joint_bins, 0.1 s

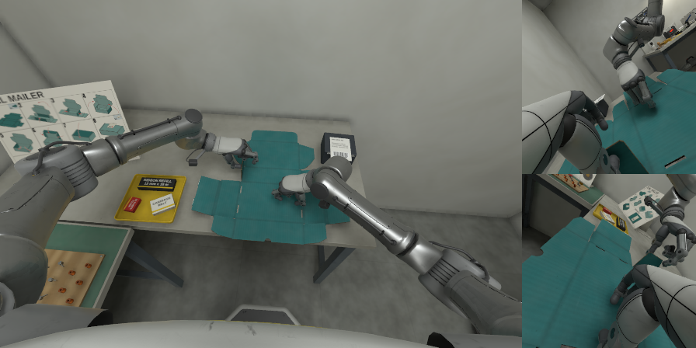R joints 23 29 -44 105 51 -64 -24, 529 -70 6, 0 1 -100, 27 96 1, 26, tips 15 21 122, 17 80 123, 7 47 80, -11 43 71. L joints 50 41 -61 75 131 -46 -82, 640 84 67, 3 -45 -89, -5 89 -45, 27, tips 15 -21 122, 17 -80 124, 7 -47 80, -11 -44 71. Torso joints 820. Base. Head 3 53. Camera 127 5 710, 59 3 -80, 6 -100 0

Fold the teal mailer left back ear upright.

128 128 128 128 128 128 128 66 128 128 128 128 128 128 128 128 128 128 128 128 127 123 128 125 126 129 127 62 128 128 128 128 128 128 128 128 128 128 128 128 128 128 128 128 128 128
